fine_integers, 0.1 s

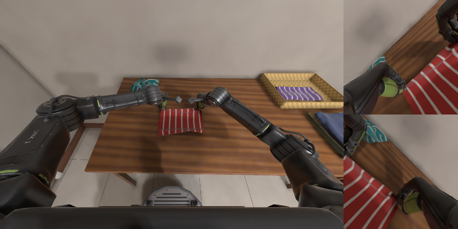R 566 -160 813, 2 -1 -100, 99 12 2, 0, tips 16 42 122, 20 57 125, 4 57 125, -13 53 121, -28 55 109. L 570 45 816, 3 0 -100, -99 14 -3, 0, tips 15 -39 126, 21 -50 126, 4 -50 125, -13 -47 121, -28 -48 110. Base. Head 0 52. Camera 99 -1 1354, 61 0 -79, 0 -100 0
56602,-15960,81254,20735,23366,137,0,1622,4248,12186,2017,5720,12481,361,5715,12485,-1283,5317,12141,-2758,5493,10895,57041,4471,81584,-20398,23601,-242,0,1519,-3906,12551,2145,-5046,12561,351,-5010,12456,-1271,-4676,12138,-2794,-4845,10953,0,0,0,-1,9060

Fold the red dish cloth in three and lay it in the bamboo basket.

56210,-15998,82019,20742,23367,128,0,1718,5242,11789,2029,4954,12218,462,5488,12340,-1284,5310,12142,-2752,5489,10896,56665,4431,82459,-20359,23555,-314,0,1709,-6090,11764,1979,-3814,12122,396,-4685,12293,-1270,-4669,12139,-2786,-4841,10953,0,13,0,19,9049
